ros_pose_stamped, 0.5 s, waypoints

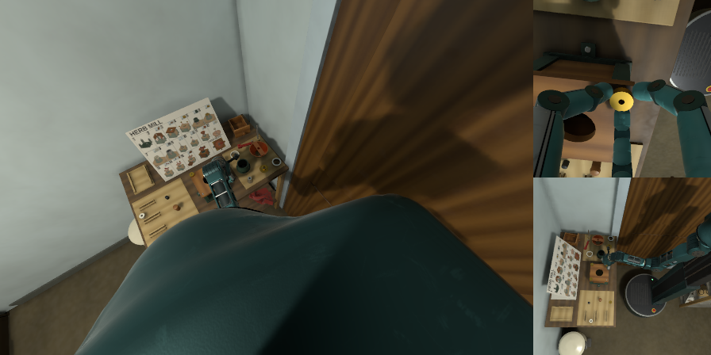R 521 -74 911, 4 -1 -100, -92 38 -4, 24, tips 0 -20 152, 18 11 152, -17 10 153. Base. Camera 83 -34 1702, 38 -25 -89, -55 -84 0
pose: {position: {x: 0.5208, y: -0.0740, z: 0.9107}, orientation: {x: -0.555, y: 0.832, z: -0.014, w: 0.014}}
gripper: {position: 0.0242}
thumb: {thumb_x: 0.0000, thumb_y: -0.0204, thumb_z: 0.1524}
index: {index_x: 0.0184, index_y: 0.0106, index_z: 0.1522}
middle: {middle_x: -0.0169, middle_y: 0.0097, middle_z: 0.1526}
base: {forward: 0.0000, left: 0.0000, turn_left: 0.000}

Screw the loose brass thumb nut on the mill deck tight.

pose: {position: {x: 0.5205, y: -0.0742, z: 0.9108}, orientation: {x: -0.338, y: 0.941, z: -0.009, w: 0.015}}
gripper: {position: 0.0039}
thumb: {thumb_x: 0.0000, thumb_y: -0.0042, thumb_z: 0.1449}
index: {index_x: -0.0013, index_y: -0.0001, index_z: 0.1416}
middle: {middle_x: 0.0023, middle_y: -0.0013, middle_z: 0.1415}
base: {forward: -0.0001, left: 0.0000, turn_left: 0.000}
